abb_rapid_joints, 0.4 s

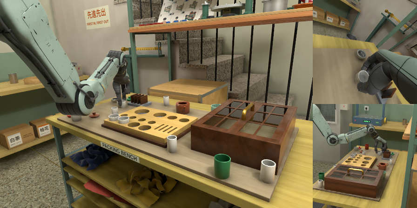R joints -15 26 87 9 -77 -14, 696 223 48, 0 0 -100, 86 51 0, 41, tips 19 24 149, 31 83 150, 8 84 150, -13 48 79. Torso joints 615. Base. Camera -151 -499 351, 82 49 -29, 50 -87 -5
MoveAbsJ [-15.5,25.8,87.2,9.2,-77.2,-14.2], vmax, fine, tool0;
g_MoveTo 40.7;
Set_thumb [19.4,23.6,148.5];
Set_index [30.6,82.9,149.9];
Set_middle [7.7,83.9,150.0];
Set_ring [-13.4,48.3,79.5];
Set_torso [614.6];
Set_base [0.0,0.0,0.0];

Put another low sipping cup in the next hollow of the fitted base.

MoveAbsJ [-15.9,27.1,91.8,7.6,-82.7,-11.2], vmax, fine, tool0;
g_MoveTo 24.6;
Set_thumb [20.4,33.6,147.5];
Set_index [30.5,78.3,149.2];
Set_middle [7.7,80.2,148.8];
Set_ring [-13.4,48.4,73.4];
